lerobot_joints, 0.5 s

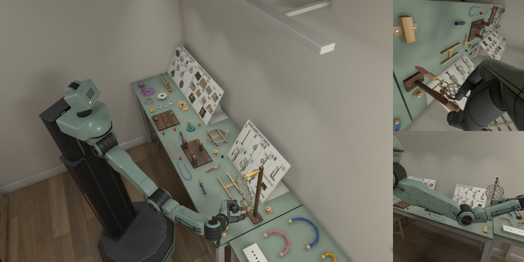R joints 10 56 56 65 -107 -161, 803 92 224, 62 66 -42, -78 57 -26, 13, tips 20 33 149, 20 80 150, 8 51 87, -14 49 78. Torso joints 541. Base. Camera 1050 -619 1519, -39 60 -70, 87 49 -7
{"j1.pos": 10.0, "j2.pos": 55.9, "j3.pos": 55.5, "j4.pos": 64.5, "j5.pos": -107.4, "j6.pos": -161.5, "grip.pos": 12, "thumb_x.pos": 19.7, "thumb_y.pos": 32.9, "thumb_z.pos": 148.6, "index_x.pos": 20.4, "index_y.pos": 79.7, "index_z.pos": 150.2, "middle_x.pos": 8.3, "middle_y.pos": 50.9, "middle_z.pos": 86.6, "ring_x.pos": -13.8, "ring_y.pos": 48.6, "ring_z.pos": 77.8, "t1.pos": 541.4, "forward.pos": 0.0, "left.pos": 0.0, "turn_left.pos": 0.0}

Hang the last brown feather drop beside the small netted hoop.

{"j1.pos": 10.6, "j2.pos": 55.4, "j3.pos": 56.6, "j4.pos": 64.9, "j5.pos": -108.3, "j6.pos": -161.2, "grip.pos": 12, "thumb_x.pos": 19.4, "thumb_y.pos": 33.3, "thumb_z.pos": 148.7, "index_x.pos": 20.3, "index_y.pos": 79.7, "index_z.pos": 150.2, "middle_x.pos": 8.3, "middle_y.pos": 52.3, "middle_z.pos": 89.7, "ring_x.pos": -13.8, "ring_y.pos": 48.6, "ring_z.pos": 79.8, "t1.pos": 541.4, "forward.pos": 0.0, "left.pos": 0.0, "turn_left.pos": 0.0}
